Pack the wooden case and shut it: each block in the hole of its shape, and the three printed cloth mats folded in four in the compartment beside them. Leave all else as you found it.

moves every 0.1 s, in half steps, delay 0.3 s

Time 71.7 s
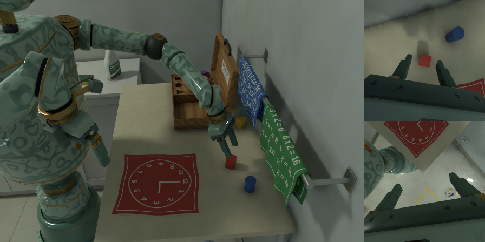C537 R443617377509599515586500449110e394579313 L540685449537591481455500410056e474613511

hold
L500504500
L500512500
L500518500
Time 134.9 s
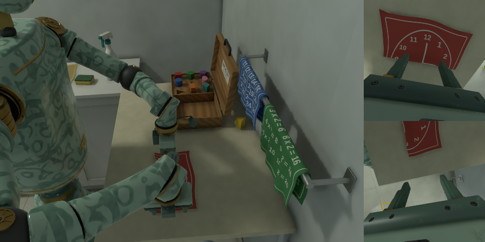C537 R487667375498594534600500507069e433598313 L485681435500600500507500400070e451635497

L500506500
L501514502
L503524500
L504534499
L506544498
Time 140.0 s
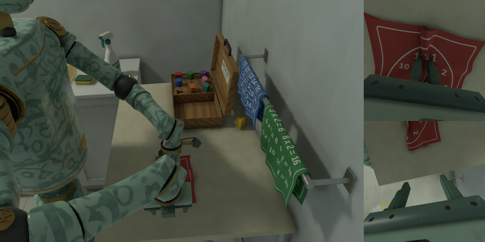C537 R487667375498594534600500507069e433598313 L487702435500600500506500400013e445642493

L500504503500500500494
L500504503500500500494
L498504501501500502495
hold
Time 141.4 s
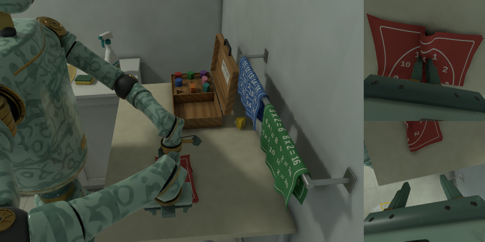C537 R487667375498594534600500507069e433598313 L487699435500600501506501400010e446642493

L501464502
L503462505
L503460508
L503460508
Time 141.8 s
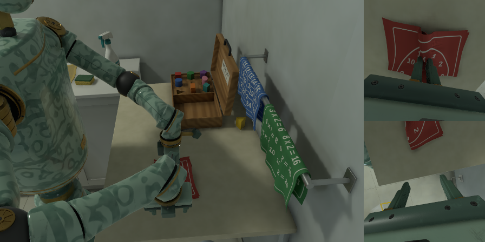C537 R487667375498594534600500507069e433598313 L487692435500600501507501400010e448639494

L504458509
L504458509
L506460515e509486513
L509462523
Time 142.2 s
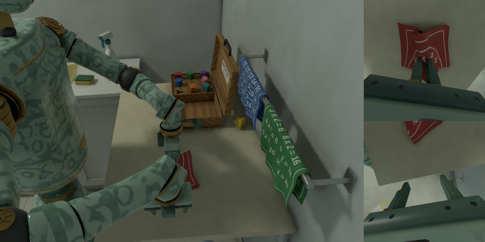C537 R487667375498594534600500507069e433598313 L488683436500600501507501400010e450636496

L511464534
L512466541
L515468546
L516468547
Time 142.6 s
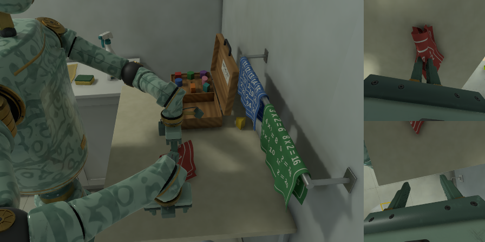C537 R487667375498594534600500507069e433598313 L490674440500600500507500400010e453632500

L515468548
L513468547
L513472542
L511476536500500500500e500490524
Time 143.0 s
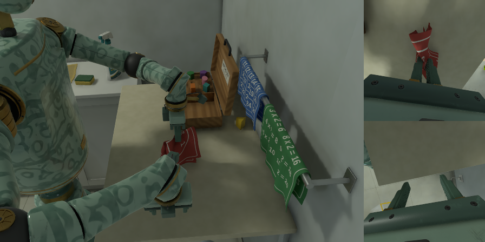C537 R487667375498594534600500507069e433598313 L493667449500600500507500400010e455627508

L508482526
L504490517
L501494509
L500498503
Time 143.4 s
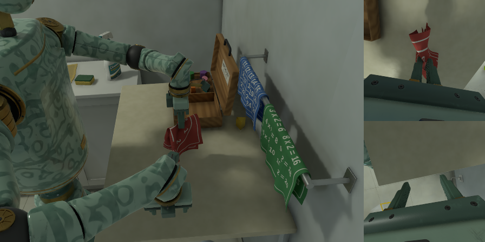C537 R487667375498594534600500507069e433598313 L496661459500600500507500400010e455623515

hold
hold
hold
hold
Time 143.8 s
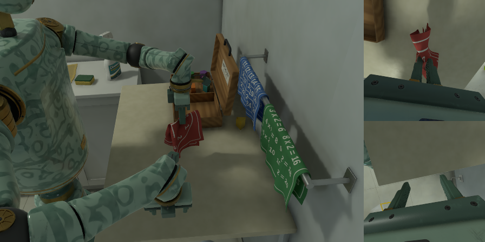C537 R487667375498594534600500507069e433598313 L496659461500600500507500400010e455622517

hold
hold
hold
hold
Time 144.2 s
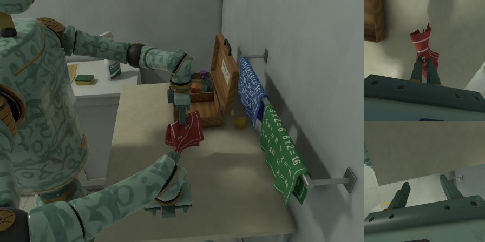C537 R487667375498594534600500507069e433598313 L496659461500600500507500400010e455622517

hold
hold
L502498506
L506498515
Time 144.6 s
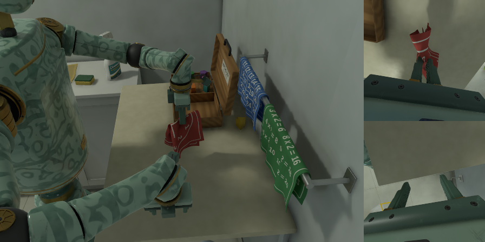C537 R487667375498594534600500507069e433598313 L496660461500600500507500400010e455622517

L514500527
L518500536
L522500546
L525500553
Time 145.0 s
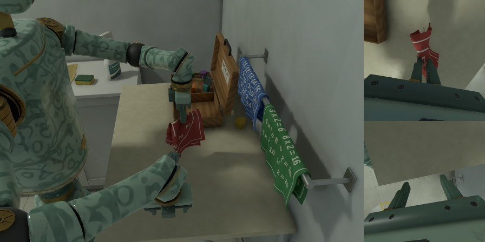C537 R487667375498594534600500507069e433598313 L497659463500600500507500400010e455622518

L526500555e491506521
L526498555e491506519
L526498555e493502517
L526498555
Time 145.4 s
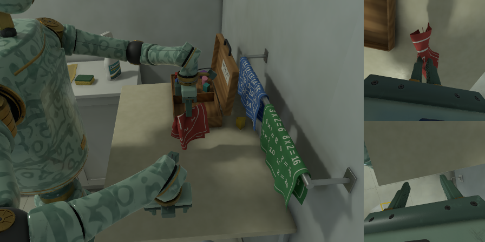C537 R487667375498594534600500507069e433598313 L503660474500600500507500400010e454622522

L524500552499500498500
L521502551
L513506547497500500500
L508508543496500501500
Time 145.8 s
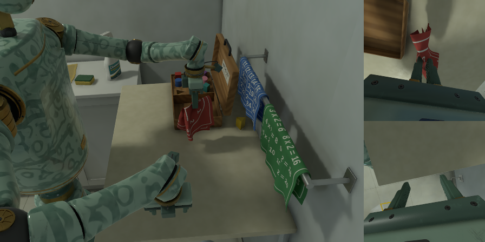C537 R487667375498594534600500507069e433598313 L508659486500600500507500400010e452623526

L503508539494500499500
L499510537494500499500
L498512536494500499500
L497512534494500499500
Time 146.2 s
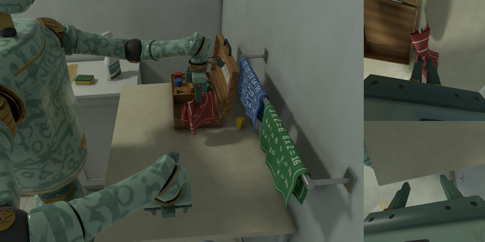C537 R487667375498594534600500507069e433598313 L511661496500600497507497400010e450623530

L498510536494500499500e483516517
L497512534492500499500
L497512534493500500500
L497512534493500500500
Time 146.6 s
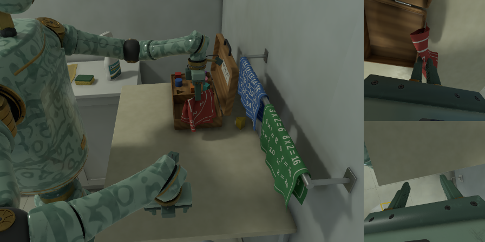C537 R487667375498594534600500507069e433598313 L511664504500600493507493400010e447626535

L496514532493500500500
L496514529492500499500
L498514526493500497500
L498516526493500500500
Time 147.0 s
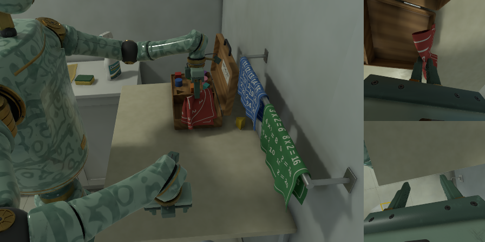C537 R487667375498594534600500507069e433598313 L510666511501599487507487401010e443628538

L499518523493500500500
L499518520492500499500
L498518521492500499500
L498518521492500499500
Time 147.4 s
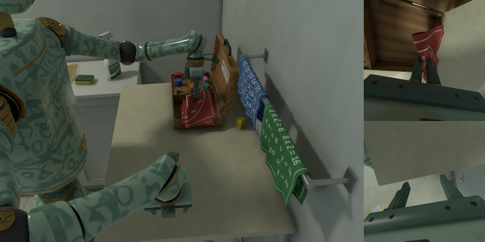C537 R487667375498594534600500507069e433598313 L510670517501598481507481402010e440631541

L496518522492500499500
L496518522492498499500
L498516521493498500500
L499518520493500500500
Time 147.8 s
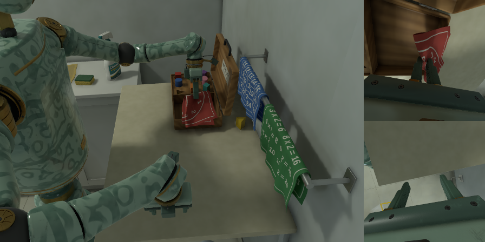C537 R487667375498594534600500507069e433598313 L510674522502597475506475403010e438632542

L499518520492500499500
L498518521492500499500
L497516520493500500500
L497518517493500500500
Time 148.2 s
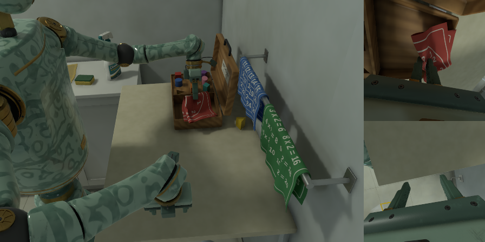C537 R487667375498594534600500507069e433598313 L509679526502595469507469405010e436634543

L499518516494500499500
L499518516494500499500
L499518516494500499500
L500518517494500499500
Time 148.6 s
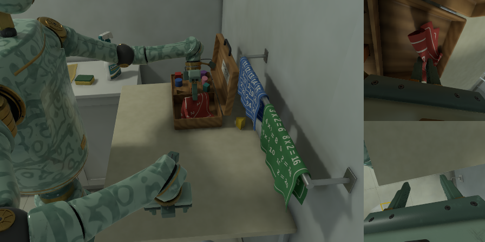C537 R487667375498594534600500507069e433598313 L509683531502593464507464407011e436634544

L500516517494500499500
L499516516494500499500
L499518516494500499500
L499516516494500499500
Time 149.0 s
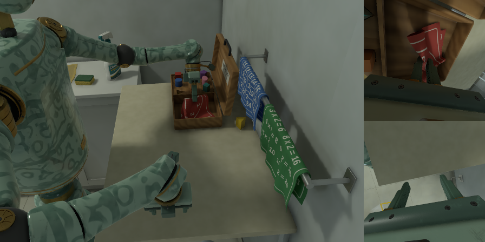C537 R487667375498594534600500507069e433598313 L509687534503591459506459409011e436635543

L499514513494500499500
L498514511
L499510508497500500500
L499504506
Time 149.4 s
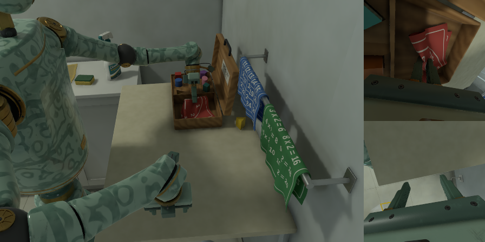C537 R487667375498594534600500507069e433598313 L508691538503589455506455411011e438634542

L500502503
hold
hold
hold
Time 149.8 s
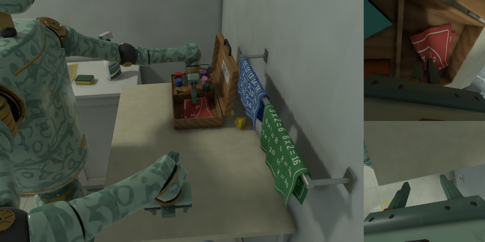C537 R487667375498594534600500507069e433598313 L508693539503588453506453412011e439632541

L498498501
hold
L498498501500500500508
hold
L501498502500500500510
L500498503500500500505
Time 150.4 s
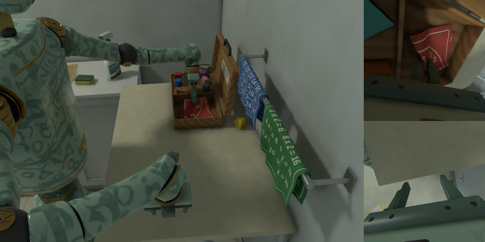C537 R487667375498594534600500507069e433598313 L508693539503589454506454412012e439632541

L498498501500500500504
L500498503
L499496506500500500512
L499492508
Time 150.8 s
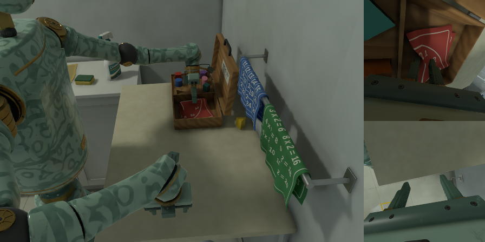C537 R487667375498594534600500507069e433598313 L508693540503589454506454412018e439632541

L498488511
L499484513
L499480516500500500503
L498480518
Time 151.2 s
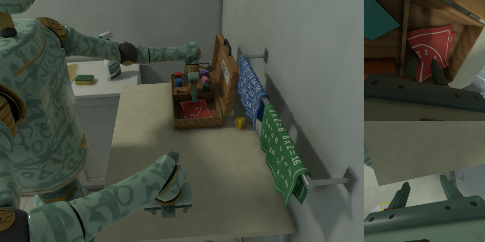C537 R487667375498594534600500507069e433598313 L508691541503589454506454412031e440631542

L497478517
L496476512502500499500
L495470506508500497503
L490462500515500497500
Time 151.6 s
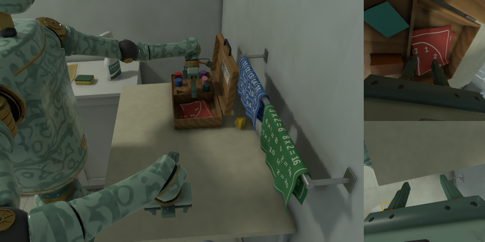C537 R487667375498594534600500507069e433598313 L508687545503589454506453412034e440629543

L487456495519498496500
L486452488521498495500
L486450483521500495500
L486456483519500496500
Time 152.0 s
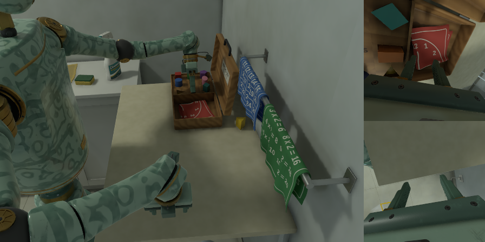C537 R487667375498594534600500507069e433598313 L507680546505592461506461408037e435631547

L489466488515500497503
L493476493510500498500
L497486495506500498500
hold
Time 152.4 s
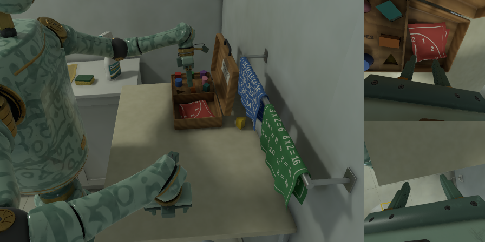C537 R487667375498594534600500507069e433598313 L504670542509597476505476403037e428631553

hold
hold
L498498501
hold
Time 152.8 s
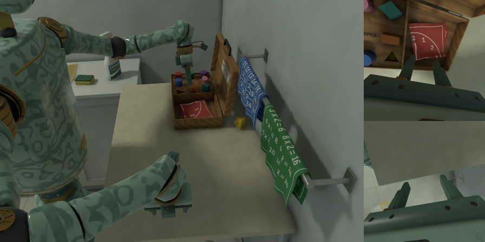C537 R487667375498594534600500507069e433598313 L503668542510598480505480402040e427631555

hold
hold
R502494503e504490502 L501494494502504499500
R507488510500500497497 L500486490504508499500e507500493
R514478517498502494500 L501476484509514499500
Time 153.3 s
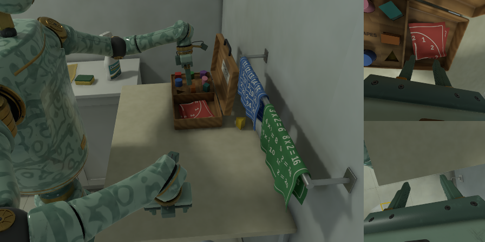C537 R487667375498594534600500507069e433598313 L503668542510597480505479402040e427630555

R519470523494502492497 L504468478510518498500
R525462532495502489500 L507460471512524496500
R528458536495502489497 L506454467515526497500
R529456538494502487500 L507452465518528497500
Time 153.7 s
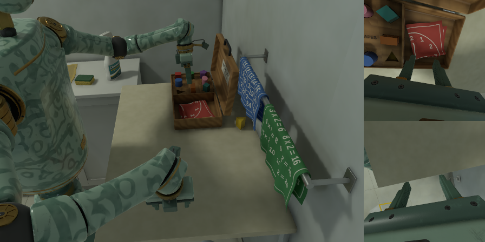C537 R490664378501595533600497506063e434597314 L504664539509598484497484401040e429630554

R528456536494502487497 L507452465517528496503
R528456536495504489500 L507452465515528497500
R529456538495504489497 L506450467515528497500
R531456537494502487500 L507450465517528496500
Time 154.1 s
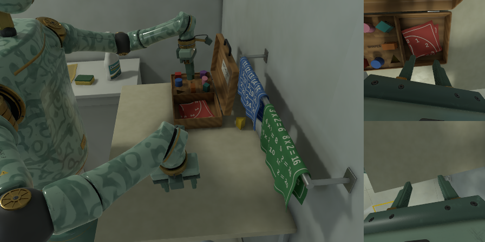C537 R496654386510595528599488505057e440593317 L505654532509599494477496403042e434625552

R530456535494502487496 L507452465518528497500e526454492
R528456536494504487500 L507452465516528498500e524446493
R528456536494504487497 L507450465515528497500e521446492
R528454536494502487500 L507450465517528496500e521450488
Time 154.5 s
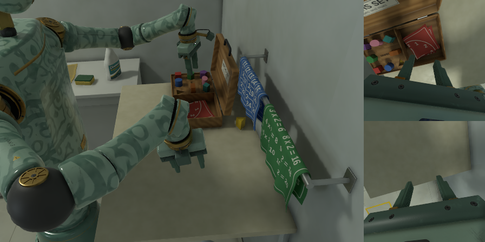C537 R503645394519595523598480503050e447589323 L507644524512599504457508410043e440618550

R529454538495502489500 L509452464517528496500e521450485
R533458536494502487500e523468540 L513454466514528495500e519460482
R534460537495502486500 L519458467511528492500e518474477
R535460539495502486500 L524462468511528488500e517486476
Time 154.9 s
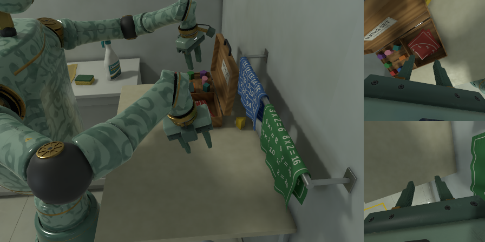C537 R509635402528594518596471502047e453583330 L509633516516598514439520423043e445606548

R536462541495502486497 L529464468510526486500
R539464541495502486500 L534466469507526485500
R540464540496500483500 L537468469506528484500
R539464538496500483500 L537470469507528483500
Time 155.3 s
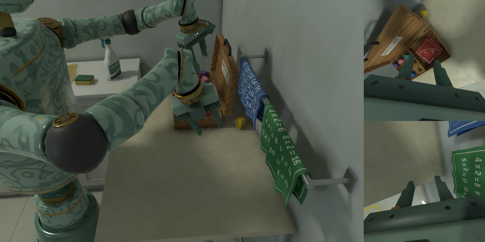C537 R517626411537592514592462502047e458577340 L514624509526595519426532440043e449600543

R538464540497502485500 L535468470507526483500
R539464541495502486500 L534468469506526481500
R539464541494500485500 L536468467506528481500
R539464541496500483500 L537468469507528483500
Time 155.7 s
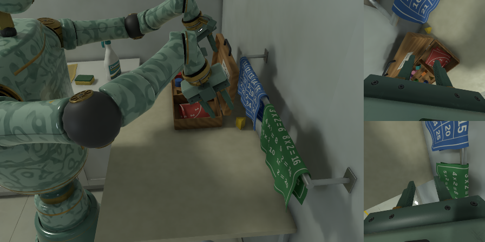C537 R526619420547587510588452503044e462573350 L523617503540590517420543459043e453602536

R539466538497500485500 L536468467507528483500
R538470537497500485500 L534472469506526484500
R537476535495502486500 L535480473504522485500
R537490528498502490500 L535494480504518488500
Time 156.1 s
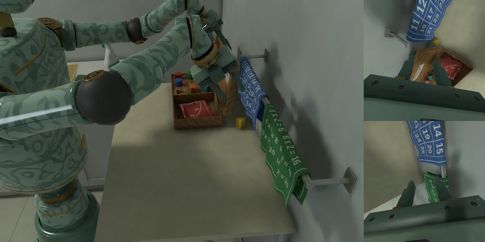C537 R534611429557582507582443504044e465570361 L531610496554583511420555478043e456604530

R535504519500500493500 L532506487504512492500
R529516509499500496500 L529516492502506496500
R522522504 L522522497
R516520501 L514520500
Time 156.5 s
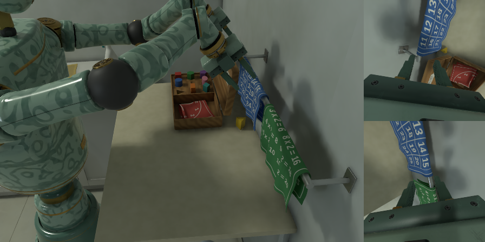C537 R543607436563577505577437505044e467570372 L539607491563578505423563493043e457604525

R508512501 L510512500499500498500
R504504499
hold
hold
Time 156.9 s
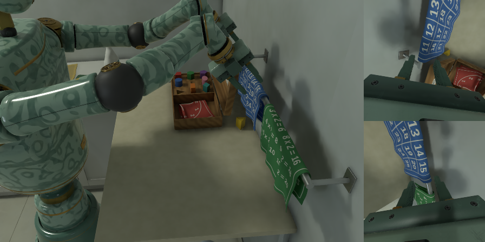C537 R548612437564577504577436505044e469574376 L544612490564577505423564495043e458606523

hold
hold
hold
R497498500
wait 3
R500502500500500497500 L500502500500500497500
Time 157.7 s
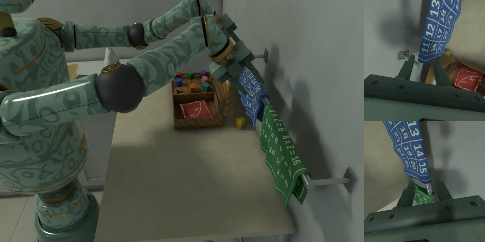C537 R548612437564577504576436505044e469575377 L544612490564577504424564495043e458606523

R503504500500500493497 L503506500500500493497
R507510500501500487500 L508510501501500487500
R511514502501500484497 L513514501501500484500
R514518500501500484500 L516516501501500484500
R517518500501500484500e501508494 L517518503501500484497
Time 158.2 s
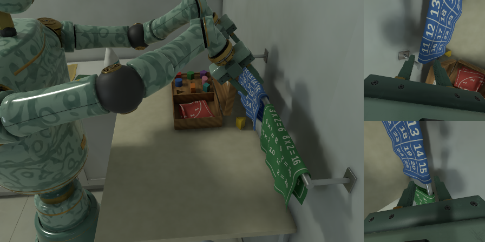C537 R548613437566575504575434505041e469575376 L545613490566575504425566495040e457607524

R516518501501500487500 L517516503501500487500
R514516502500500493500 L516516501500500493500
R517514500 L516514501
R517512500 L516514498
